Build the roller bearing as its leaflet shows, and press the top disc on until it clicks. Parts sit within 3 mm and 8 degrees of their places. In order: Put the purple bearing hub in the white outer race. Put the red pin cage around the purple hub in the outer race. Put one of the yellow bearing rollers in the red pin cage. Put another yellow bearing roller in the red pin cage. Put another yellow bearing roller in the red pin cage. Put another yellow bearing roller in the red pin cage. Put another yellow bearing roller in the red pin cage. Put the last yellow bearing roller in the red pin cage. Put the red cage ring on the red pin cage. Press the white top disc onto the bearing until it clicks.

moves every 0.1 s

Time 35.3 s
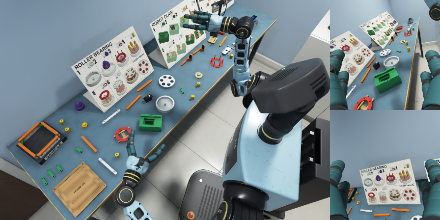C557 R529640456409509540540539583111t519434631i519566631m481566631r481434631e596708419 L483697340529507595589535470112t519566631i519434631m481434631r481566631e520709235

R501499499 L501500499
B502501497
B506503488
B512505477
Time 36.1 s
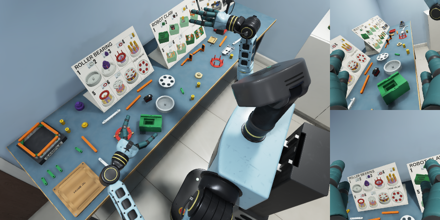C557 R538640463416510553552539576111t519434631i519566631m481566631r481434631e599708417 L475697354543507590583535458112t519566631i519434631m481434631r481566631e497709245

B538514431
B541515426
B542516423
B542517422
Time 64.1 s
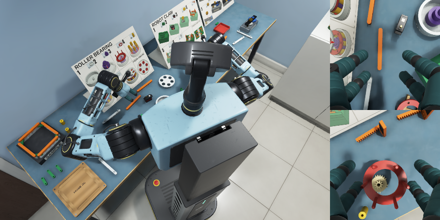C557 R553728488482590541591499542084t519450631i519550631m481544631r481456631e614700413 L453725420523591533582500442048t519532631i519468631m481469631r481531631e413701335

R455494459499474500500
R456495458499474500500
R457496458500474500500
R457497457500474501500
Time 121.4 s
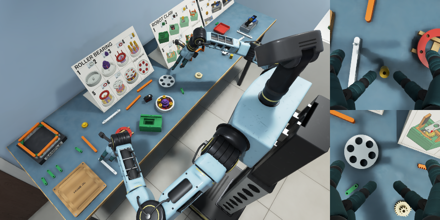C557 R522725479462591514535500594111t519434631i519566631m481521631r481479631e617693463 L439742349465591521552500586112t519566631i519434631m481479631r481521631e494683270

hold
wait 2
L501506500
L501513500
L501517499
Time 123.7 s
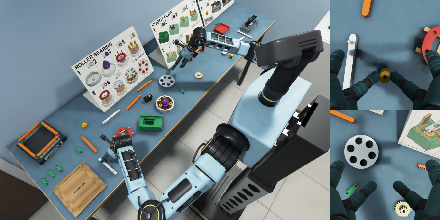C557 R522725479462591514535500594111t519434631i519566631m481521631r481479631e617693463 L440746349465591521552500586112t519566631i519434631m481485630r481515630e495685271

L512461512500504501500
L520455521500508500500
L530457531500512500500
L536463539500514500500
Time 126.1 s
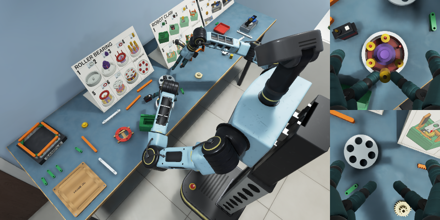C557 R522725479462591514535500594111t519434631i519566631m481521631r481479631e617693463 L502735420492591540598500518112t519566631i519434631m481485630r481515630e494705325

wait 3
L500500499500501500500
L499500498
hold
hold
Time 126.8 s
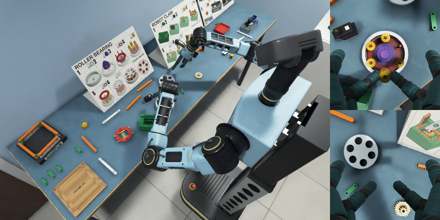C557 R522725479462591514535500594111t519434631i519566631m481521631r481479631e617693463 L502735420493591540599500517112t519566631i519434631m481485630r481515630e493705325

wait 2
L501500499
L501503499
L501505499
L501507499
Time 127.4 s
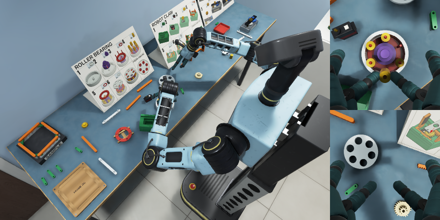C557 R522725479462591514535500594111t519434631i519566631m481521631r481479631e617693463 L502735420493591540599500517112t519566631i519434631m481485630r481515630e494705325

L501507499
L500507499
L500507499
L500507499
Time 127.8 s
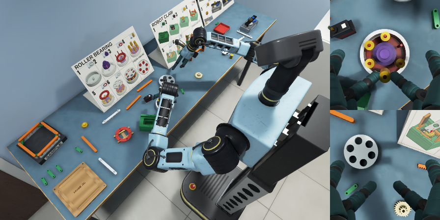C557 R522725479462591514535500594111t519434631i519566631m481521631r481479631e617693463 L502738420493591540599500517112t519566631i519434631m481485630r481515630e494706324

L500507499
L500507499
L500507499
L500507499
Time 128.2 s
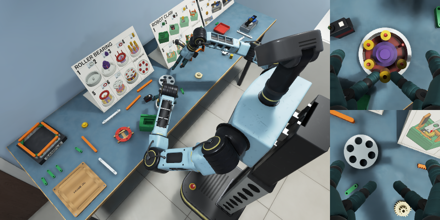C557 R522725479462591514535500594111t519434631i519566631m481521631r481479631e617693463 L502741420493591540599500517112t519566631i519434631m481485630r481515630e495707324

L501507499
L501507499
L501507499
L500507499
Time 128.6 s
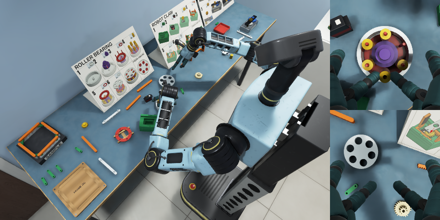C557 R522725479462591514535500594111t519434631i519566631m481521631r481479631e617693463 L502743420493591540599500517112t519566631i519434631m481485630r481515630e495708323

L500507499
L500507499
L500505499
L501503499
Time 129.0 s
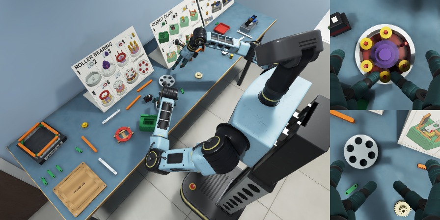C557 R522725479462591514535500594111t519434631i519566631m481521631r481479631e617693463 L502746420493591540599500517112t519566631i519434631m481485630r481515630e496708323

hold
hold
hold
Lm500494500r500506500
Lm500492499r500508499
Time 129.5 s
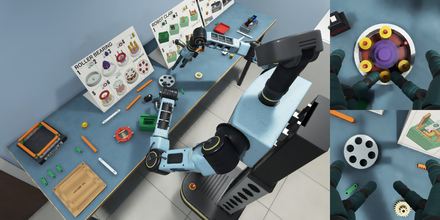C557 R522725479462591514535500594111t519434631i519566631m481521631r481479631e617693463 L502746420493591540599500517112t519566631i519434631m481484630r481516630e496708323

hold
Lm500494500r500506500
Lm500499501r500501501
Lm500501502r500499502
hold
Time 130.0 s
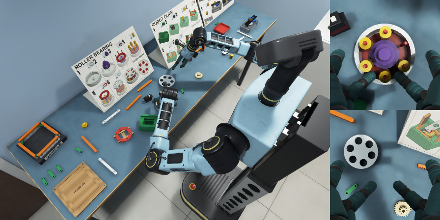C557 R522725479462591514535500594111t519434631i519566631m481521631r481479631e617693463 L502746420493591540599500517112t519566631i519434631m481478630r481523630e496708323

hold
hold
Lr500499500
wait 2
R512501504500504500500 L499488498
R524502511500507500500 L498476497
R541504519500512500500 L491462491e488486498
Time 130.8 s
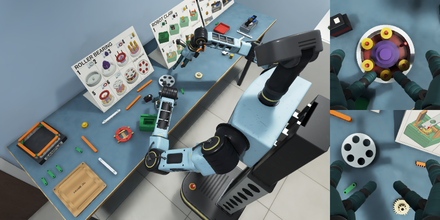C557 R525726481463591515538500593111t519434631i519566631m481521631r481479631e620693463 L501743420493591541599500517112t519566631i519434631m481479631r481521631e495708323

R552504526500515501500 L483456484
R560505529501517500500 L471457474
R562505531501517500500 L463464466
R562505530500518500500 L455474461
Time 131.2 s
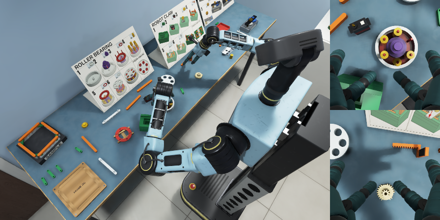C557 R543727490465591522554500584111t519434631i519566631m481521631r481479631e637688463 L494730413493591541599500517112t519566631i519434631m481479631r481521631e490702318

R562505531500518500500 L452482458
R563505531500518500500 L450490456
R563506531501518499500 L450494456
R563506531501518499500 L454497459
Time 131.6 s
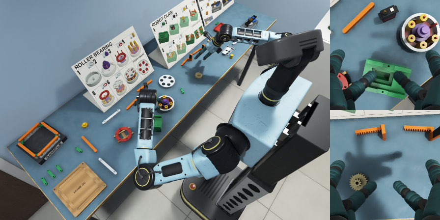C557 R564730501470591529570501572111t519434631i519566631m481521631r481479631e653676461 L478725399493591541599500517112t519566631i519434631m481479631r481521631e487697304

R563507531500518499500 L458498463e496483468
R563507531500518500500 L466499471
R563508531500518500500 L474500478
R563509531501518500500 L485500486
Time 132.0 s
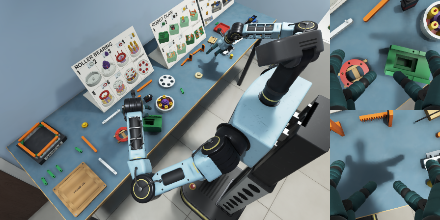C557 R584732512476591534583501556111t519434631i519566631m481521631r481479631e661658458 L466725389493591541599500517112t519566631i519434631m481479631r481521631e486693294

R562511531501518500500
R558514529501517500500
R552516525500515499500
R540518519500511499500
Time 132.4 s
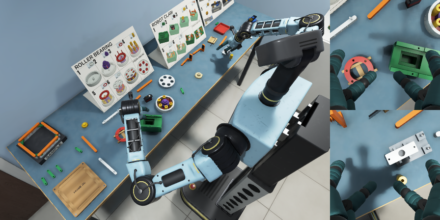C557 R603737522483591539592501539111t519434631i519566631m481521631r481479631e662650456 L464725387493591540599500517112t519566631i519434631m481479631r481521631e486692293

R527517512501508499500
R515513506
hold
hold
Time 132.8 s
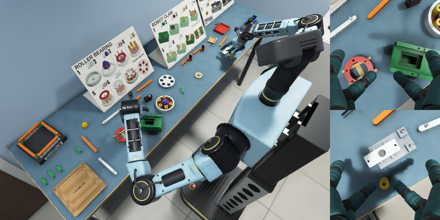C557 R610742526486591540595500533111t519434631i519566631m481521631r481479631e662651456 L464725387493591540599500517112t519566631i519434631m481479631r481521631e486692293

R500500498500500500500
R500499498
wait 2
R500506498
R499512497
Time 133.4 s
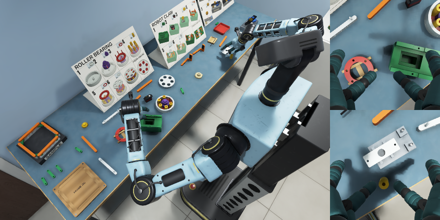C557 R610742526486591540595500532111t519434631i519566631m481521631r481479631e662651456 L464725387493591540599500517112t519566631i519434631m481479631r481521631e486692293

R499516497
R499515497
R500510498
hold
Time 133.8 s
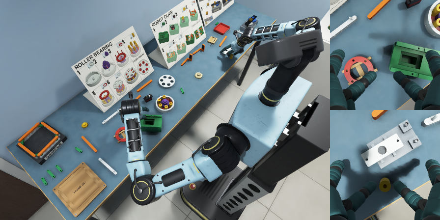C557 R610748525486591540595500532111t519434631i519566631m481521631r481479631e662655457 L464725387493591540599500517112t519566631i519434631m481479631r481521631e486692293

R501501499
hold
hold
Rm500490499r500509500
Rm500486495r500514495
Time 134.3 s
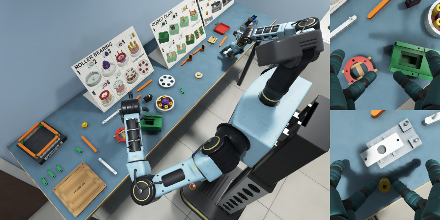C557 R610748525486591540595500532111t519434631i519566631m481520631r481479631e662655457 L464725387493591540599500517112t519566631i519434631m481479631r481521631e486692293

Rm500486495r500514495
Rm500486494r500514494
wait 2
Rr500514494
hold
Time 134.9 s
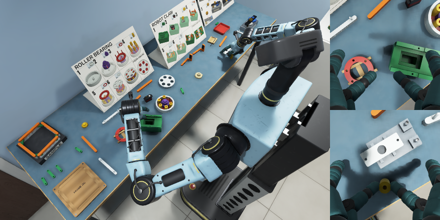C557 R610748525486591540595500532111t519434631i519566631m481515630r481485630e662655457 L464725387493591540599500517112t519566631i519434631m481479631r481521631e486692293

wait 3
R500499498
hold
hold
R500498499
hold
hold
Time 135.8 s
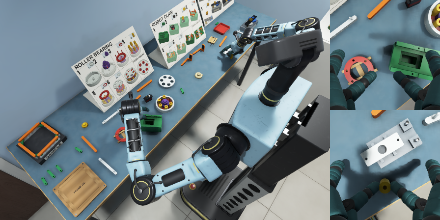C557 R610748525486591540595500532111t519434631i519566631m481515630r481485630e662655457 L464725387493591540599500517112t519566631i519434631m481479631r481521631e486692293

R497487497500499500500
R492474494500496500500
R478464486500490500500
R464462477500483500500
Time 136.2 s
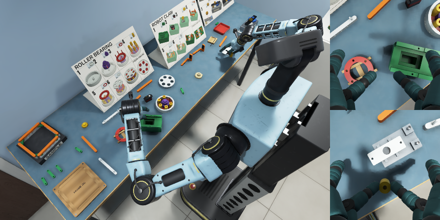C557 R607742524485591540593500536111t519434631i519566631m481515630r481485630e662651456 L464725387493591540599500517112t519566631i519434631m481479631r481521631e486692293

R453466470500478500500
R448472467500476500500
R445478464500475500500
R445483463499474500500
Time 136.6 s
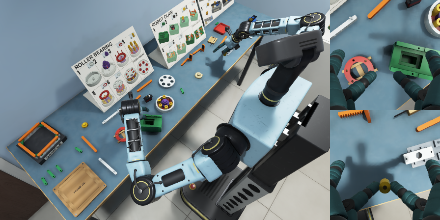C557 R593733515477590536583499556111t519434631i519566631m481515630r481485630e662649456 L464725387493591540599500517112t519566631i519434631m481479631r481521631e486692293

R445487461499474501500
R446489460499474501500
R447490459500474501500
R448491459500474501500
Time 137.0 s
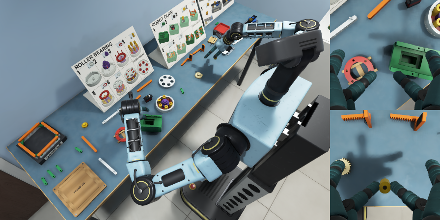C557 R573728500467591526561500580111t519434631i519566631m481515630r481485630e660660458 L464725387493591540599500517112t519566631i519434631m481479631r481521631e486692293

R448492458500474501500
R449494457500474501500
R449495456500474500500
R450496455500474500500
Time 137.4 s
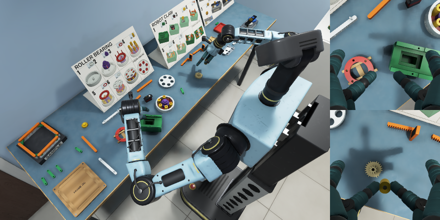C557 R558726488461591516538500592111t519434631i519566631m481515630r481485630e652678460 L464725387493591540599500517112t519566631i519434631m481479631r481521631e486692293

R451497454500475501500
R452497454500475501500
R453498453500475501500
R453499452500474501500
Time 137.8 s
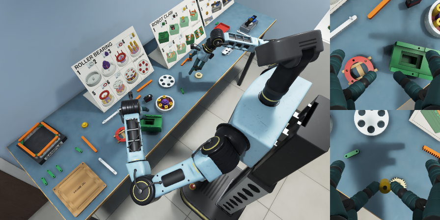C557 R540726471458591503507500600111t519434631i519566631m481515630r481485630e638690462 L464725387493591540599500517112t519566631i519434631m481479631r481521631e486692293

R454500451500474501500
R455502451500474500500
R457503450500474500500
R458504450500475501500
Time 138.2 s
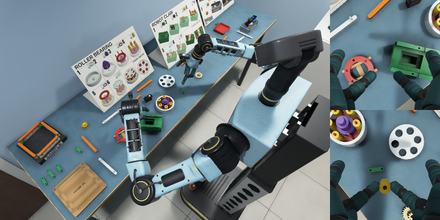C557 R525726455459591490477500597111t519434631i519566631m481515630r481485630e621695461 L464725387493591540599500517112t519566631i519434631m481479631r481521631e486692293

R459505449500475501500
R460507449500475501500
R463510451500476501500
R467513456500478501500
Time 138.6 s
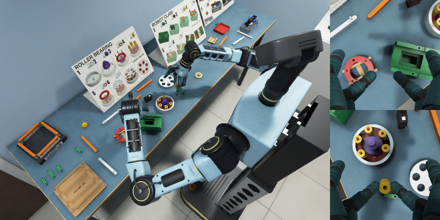C557 R511729438464591479450500587111t519434631i519566631m481515630r481485630e605698458 L464725387493591540599500517112t519566631i519434631m481479631r481521631e486692293

R475516465500483501500
R483516475500488501500e478507486
R492512486
R498507494499497500500
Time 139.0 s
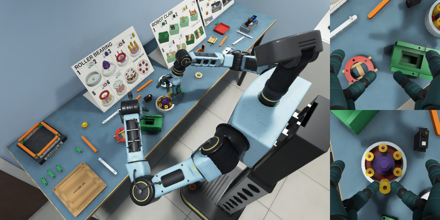C557 R504734428467591474437500577111t519434631i519566631m481515630r481485630e597699453 L464725387493591540599500517112t519566631i519434631m481479631r481521631e486692293

hold
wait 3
R501499500
hold
hold
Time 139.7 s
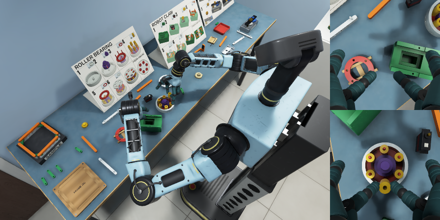C557 R504735428468591473436500577111t519434631i519566631m481515630r481485630e597700453 L464725387493591540599500517112t519566631i519434631m481479631r481521631e486692293

hold
R502501500
R502503501
R502505501500501500500
R501507500
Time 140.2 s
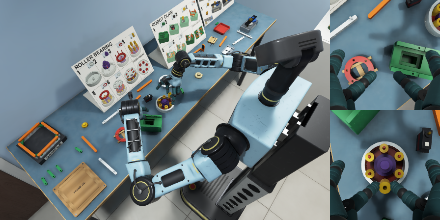C557 R504736428468591473436500577111t519434631i519566631m481515630r481485630e597700453 L464725387493591540599500517112t519566631i519434631m481479631r481521631e486692293

R501507500
R501507500
R501507500
R501507500
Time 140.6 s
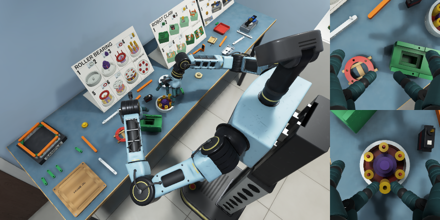C557 R504739428468591473437501577111t519434631i519566631m481515630r481485630e597701452 L464725387493591540599500517112t519566631i519434631m481479631r481521631e486692293

R501507500
R501507500
R501507500
R502507500
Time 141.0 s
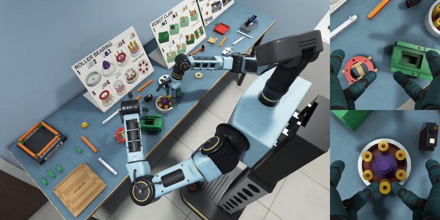C557 R504741428467591473437501577111t519434631i519566631m481515630r481485630e598702452 L464725387493591540599500517112t519566631i519434631m481479631r481521631e486692293

R502507499
R502507500
R501507500
R501506500
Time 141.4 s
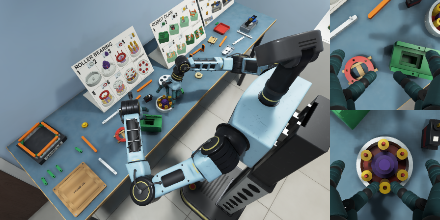C557 R504744428468591473437501577111t519434631i519566631m481515630r481485630e598702452 L464725387493591540599500517112t519566631i519434631m481479631r481521631e486692293

R501506500
R501507500
R501506500
hold
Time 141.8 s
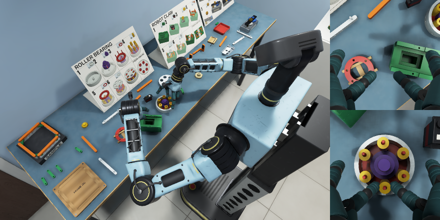C557 R504746428468591473437501577111t519434631i519566631m481515630r481485630e598703451 L464725387493591540599500517112t519566631i519434631m481479631r481521631e486692293

hold
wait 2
Rm500508500r500492500
Rm500507499r500493499
hold
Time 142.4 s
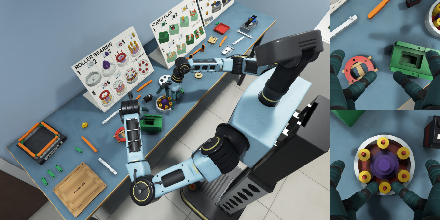C557 R504746428467591473437500577111t519434631i519566631m481519629r481481629e598703451 L464725387493591540599500517112t519566631i519434631m481479631r481521631e486692293

Rm500505500r500495500
Rm500502501r500499501
Rm500500502r500501502
hold
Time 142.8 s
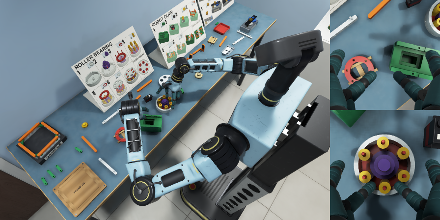C557 R504746428467591473437500577111t519434631i519566631m481522630r481478630e598703451 L464725387493591540599500517112t519566631i519434631m481479631r481521631e486692293

hold
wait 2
R502487500 L494498497500496500500t500491500i500509500m500464500r500536500
R503474503500501500500 L486496494500491500500
R506460513500504500500 L476497490501484500500i500507500
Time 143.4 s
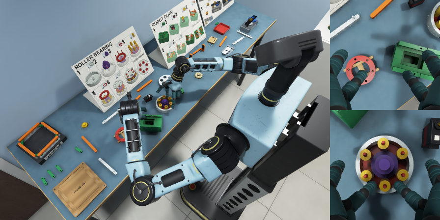C557 R505743429467591473437500578111t519434631i519566631m481522631r481479631e598702452 L462725386492591540598500521102t519559631i519441631m481456633r481544633e486692292

R510454525500507500500 L470501488501479500500
R516458540500511500500e513486516 L466513486501476501500
R520465551500513499500e519487516 L465525487500476501500
R523476558501516499500e523489514 L471539489500480501500
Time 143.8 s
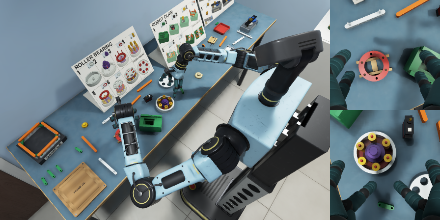C557 R508729439465591477445500584111t519434631i519566631m481522631r481479631e602697457 L451728382482591538590500544098t519557631i519443631m481443631r481557631e487692291

R524483562501517499500 L479548492500485501500
R525490564501517499500 L488546495
R525494564501517499500 L495537496500496501500
R523497560500517500500 L500523498
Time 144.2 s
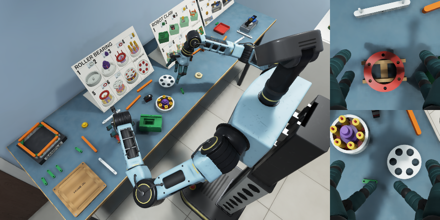C557 R516725461462591484462500593111t519434631i519566631m481522631r481479631e611694461 L445742380477591535583500555098t519557631i519443631m481443631r481557631e489696291

R521499554500515500500 L501511499
R518500544501512499500
R513499533501509499500
R508499519501506500500
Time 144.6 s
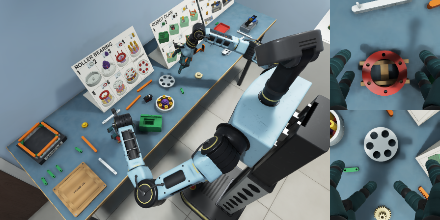C557 R521725477460591490477500597111t519434631i519566631m481522631r481479631e616691463 L445745380477591535583500556098t519557631i519443631m481443631r481557631e490697291

R504499509
hold
hold
hold
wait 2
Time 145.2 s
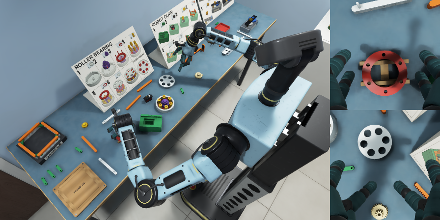C557 R522725479460591492479500598111t519434631i519566631m481522631r481479631e617691463 L445745380477591535583500555098t519557631i519443631m481443631r481557631e490697291

hold
R501500498 L501499500
hold
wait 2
L501506499
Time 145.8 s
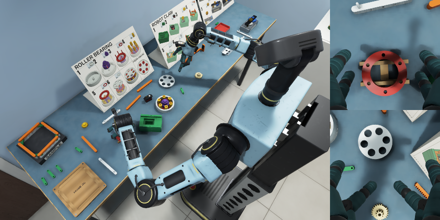C557 R522725479460591492479500598111t519434631i519566631m481522631r481479631e617691463 L445745380477591535583500555098t519557631i519443631m481443631r481557631e490697291

L501513499
L501517499
L500516499
L500511499
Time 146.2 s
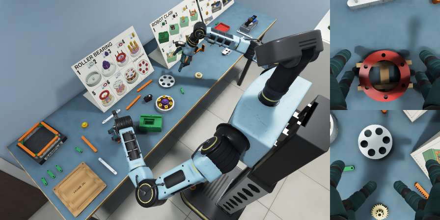C557 R522725479460591492479500598111t519434631i519566631m481522631r481479631e617691463 L445750380477591535583500555098t519557631i519443631m481443631r481557631e491698292

hold
hold
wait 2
Lm500507500r500493500
hold
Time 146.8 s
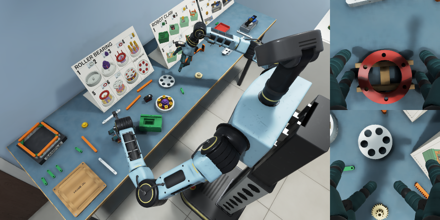C557 R522725479460591492479500598111t519434631i519566631m481522631r481479631e617691463 L445751380477591535583500555098t519557631i519443631m481444631r481556631e491699292

Lm500507500r500493500
Lm500505500r500495500
hold
Lm500505500r500495500
Lm500507500r500493500
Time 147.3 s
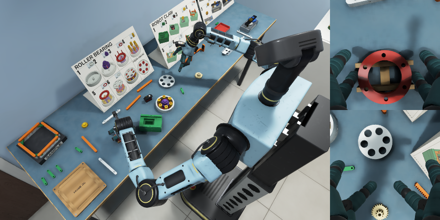C557 R522725479460591492479500598111t519434631i519566631m481522631r481479631e617691463 L445751380477591535583500555098t519557631i519443631m481451631r481549631e491699292

Lm500509500r500491501
Lm500511500r500490501
Lm500512500r500488501
Lm500513501r500486501
hold
